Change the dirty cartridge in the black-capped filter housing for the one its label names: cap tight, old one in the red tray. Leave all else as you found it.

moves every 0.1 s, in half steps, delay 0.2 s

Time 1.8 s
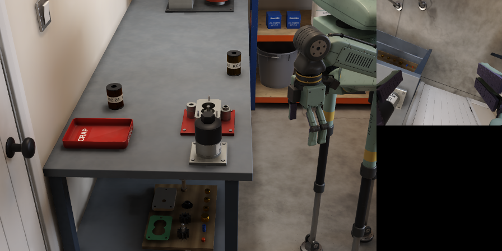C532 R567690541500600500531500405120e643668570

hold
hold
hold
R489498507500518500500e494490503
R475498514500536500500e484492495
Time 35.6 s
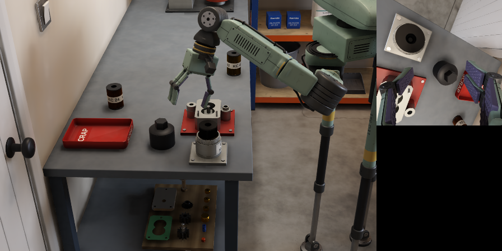C532 R493690585467592478410463478090e582673560

R551492484453570496500e577514489
R547496484451568494500e569526490
R543502486449562492500
R535508489451556490500
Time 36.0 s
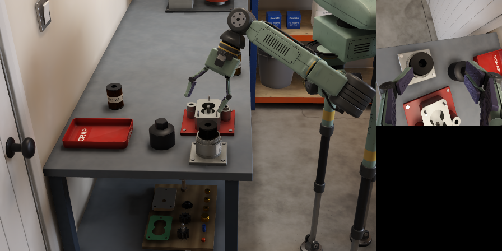C532 R505688582454583468414467540090e601674557

R525514492455548492500
R516520495463538493500
R508518497475524494500
R502510500
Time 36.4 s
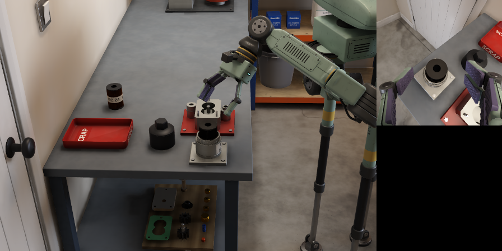C532 R512691580443573461437493577090e613681556

R498502500498502498500
R498500500500500500500
hold
R498506498500500500489
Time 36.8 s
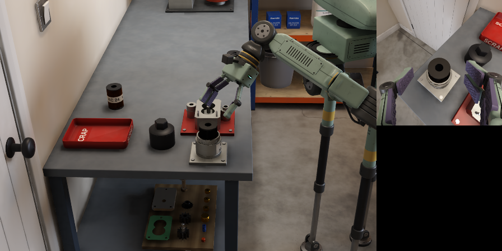C532 R512692579442571459443500582090e616683555

R489520493
R483534487500500500485e498516496
R479544486e499522494
R481544486e498520496
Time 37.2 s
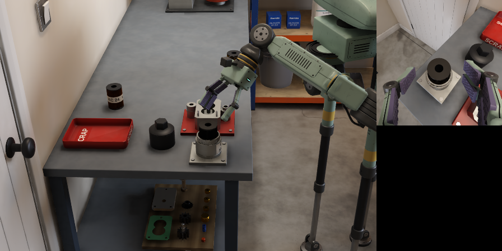C532 R511695578442571459443500582080e615684555

R485536489
R492522495
hold
hold
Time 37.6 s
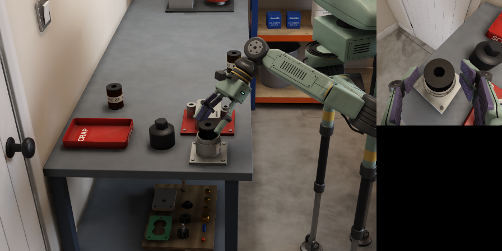C532 R507703576442571459443501582075e615688554

R500500498500500500474
R500500498
hold
hold
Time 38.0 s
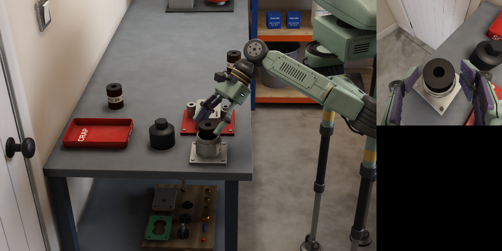C532 R507704575442571459443500582072e615689554

hold
hold
R500500500500500500493
hold
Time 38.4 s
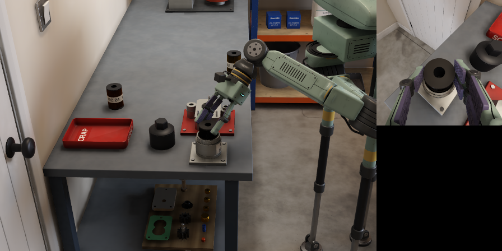C532 R507704575442571459443500582053e615689554

R500500500500500500504
hold
hold
hold
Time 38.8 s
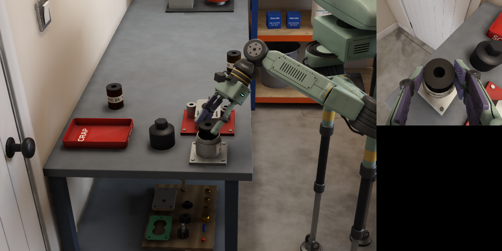C532 R507704575442571460443500582052e615689554

hold
R500476500
R500450500
R500428502
R498420502e487454509
R482418506500502500500e475448510
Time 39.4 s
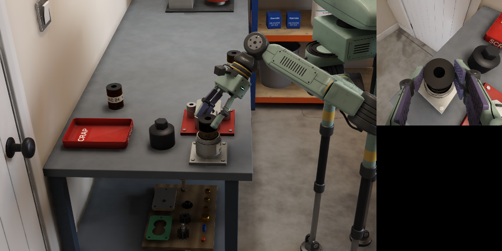C532 R507699575442571460443500582052e614686554

R461424513500506500500e455450510
R430454524500510500500e432462508
R404482532500512500500e414474509
R391498536500514500500e409482512
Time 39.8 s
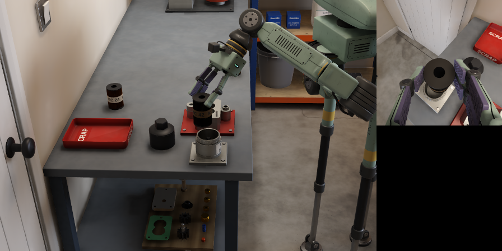C532 R503682577442571461445500583052e608676556

R389500538500516500500e409490514
R391502538500516502500e411494518
R389504538500516502500e412498522
R389504538500516502500e414500528
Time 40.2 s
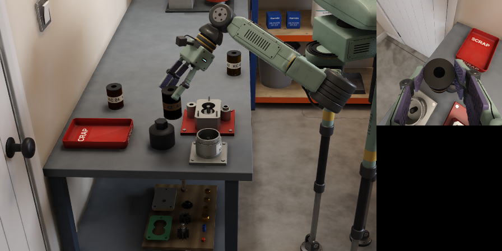C532 R478680585439572469455500589052e588671559

R389502540500516502500e411502534
R389502538498516502500e415506536
R391504538498516504500e419508539
R393514537498516504500e423514541
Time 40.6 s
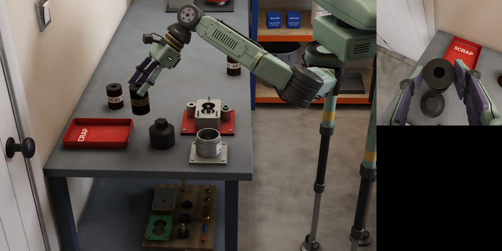C532 R454680594435572476465500594052e568670566

R401528535498514504500e429520540
R422552527500512504500e448532525
R451570514500508502500e474540504
R476568506
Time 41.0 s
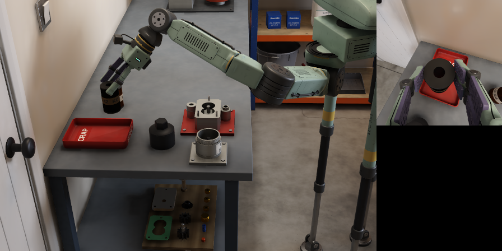C532 R432684602432571483475500597052e551673575

R492554503
R500530500
hold
hold
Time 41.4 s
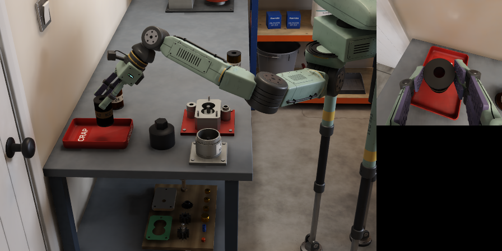C532 R427697603431571484478500598052e547680575

hold
R500524500
R500546500
R500552500
R500542500
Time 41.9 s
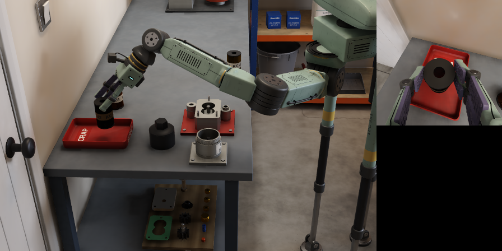C532 R427699603431571485478500598052e547681574

R500528500
R500516500
Re504498498
hold
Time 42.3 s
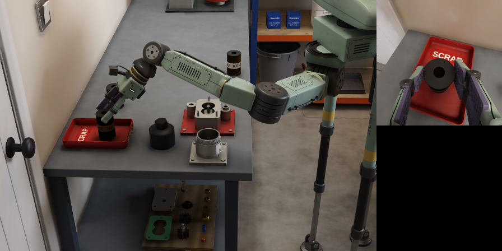C532 R427708603431571485478500598052e548687573

hold
hold
R500504500500500500517
hold
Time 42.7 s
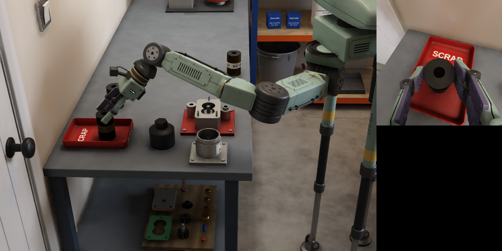C532 R427709603431571484478500598052e548686572

hold
hold
R500498500
hold
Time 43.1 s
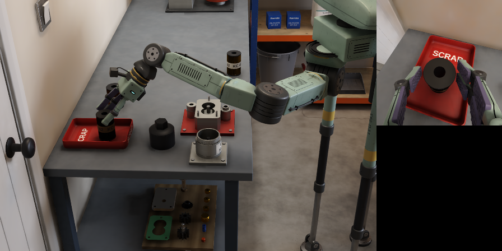C532 R427709603431571484478500598068e548686572

R506486501500500500520
R514464503
R533442513500504498500
R555432529497510494500e526458494
